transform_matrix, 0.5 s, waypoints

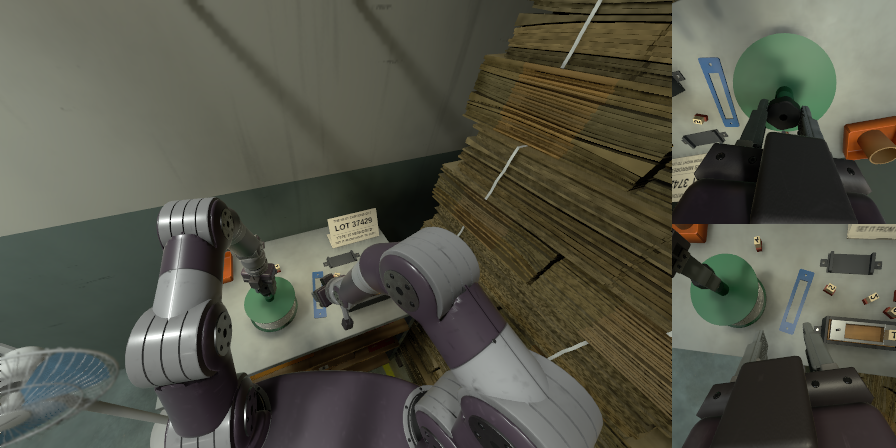R 388 46 223, 46 33 -83, 58 -81 0, 52. L 423 251 169, -1 0 -100, 8 100 0, 44. Base. Camera 24 2 875, 72 1 -70, 1 -100 0
right matrix: 0.672 0.583 0.456 0.388 0.481 -0.813 0.329 0.046 0.562 -0.001 -0.827 0.223; gripper: 0.052
left matrix: -0.997 0.075 -0.006 0.423 0.075 0.997 -0.003 0.251 0.006 -0.003 -1.000 0.169; gripper: 0.044
base: 0.000 0.000 0.000

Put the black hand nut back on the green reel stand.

right matrix: 0.672 0.583 0.457 0.388 0.482 -0.812 0.328 0.046 0.562 -0.001 -0.827 0.223
left matrix: -0.997 0.075 -0.006 0.423 0.075 0.997 -0.003 0.251 0.006 -0.004 -1.000 0.159; gripper: 0.034
